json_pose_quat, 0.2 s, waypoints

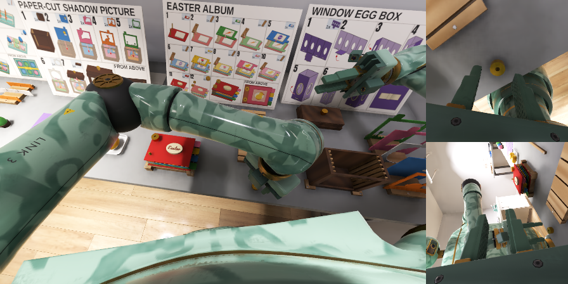R 452 -327 199, -4 99 -12, 14 -12 -98, 24. L 271 -147 48, 1 0 -100, -88 -47 0, 41. Base. Head -7 60. Camera 165 -9 478, 49 -6 -87, -13 -99 0
{"right": {"position": [0.452, -0.327, 0.199], "rotation": [0.661, -0.747, -0.067, -0.030], "gripper": 0.024}, "left": {"position": [0.271, -0.147, 0.048], "rotation": [0.000, -0.858, 0.514, -0.003], "gripper": 0.041}, "base": [0.000, 0.000, 0.000], "head": [-0.129, 1.049]}

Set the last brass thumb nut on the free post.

{"right": {"rotation": [0.661, -0.747, -0.067, -0.031]}, "left": {"position": [0.271, -0.147, 0.035], "rotation": [0.000, -0.829, 0.560, -0.003], "gripper": 0.038}, "head": [-0.130, 1.047]}
